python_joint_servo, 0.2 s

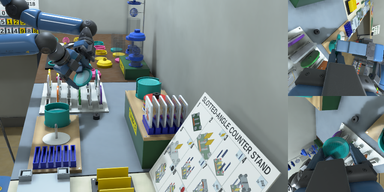R joints 3 -9 103 33 -62 41, 506 -135 155, 56 44 -70, -55 -44 -71, 84. L joints -17 22 63 52 -83 -27, 504 -101 165, -17 -77 -61, -55 -44 71, 8. Torso joints 833. Base. Camera 463 -1539 630, 19 91 -37, 98 -19 5
right.servo_j([0.059, -0.149, 1.798, 0.569, -1.080, 0.715])
right.gripper.move(0.084)
left.servo_j([-0.304, 0.386, 1.098, 0.914, -1.451, -0.478])
left.gripper.move(0.008)
torso.move(0.833)
base.move(0.000, 0.000, 0.000)

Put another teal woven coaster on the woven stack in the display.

right.servo_j([0.059, -0.150, 1.798, 0.569, -1.079, 0.714])
right.gripper.move(0.074)
left.servo_j([-0.304, 0.386, 1.097, 0.914, -1.451, -0.479])
left.gripper.move(0.022)
